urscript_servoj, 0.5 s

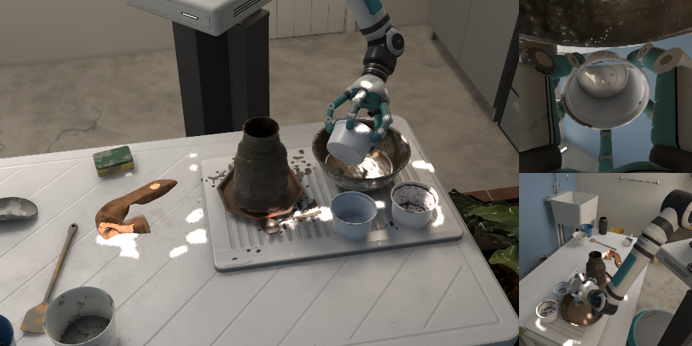R joints -99 61 84 -76 66 109, 191 630 172, 87 18 -46, 26 61 74, 91, tips 0 -51 146, 50 -17 146, 32 44 146, -32 45 146, -50 -17 146. Torso joints 717. Camera 1215 1132 1051, -60 -45 -66, -59 81 -2
servoj([-1.7201, 1.0671, 1.4723, -1.3287, 1.1551, 1.8985])
rq_move(108)
set_thumb([0.000, -0.051, 0.146])
set_index([0.050, -0.017, 0.146])
set_middle([0.032, 0.044, 0.146])
set_ring([-0.032, 0.045, 0.146])
set_little([-0.050, -0.017, 0.146])
set_torso([0.717])

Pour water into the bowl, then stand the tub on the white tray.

servoj([-1.7066, 1.0376, 1.4908, -1.3034, 1.1091, 1.8799])
rq_move(132)
set_thumb([0.000, -0.041, 0.144])
set_index([0.037, -0.012, 0.144])
set_middle([0.024, 0.032, 0.144])
set_ring([-0.023, 0.033, 0.144])
set_little([-0.037, -0.012, 0.144])
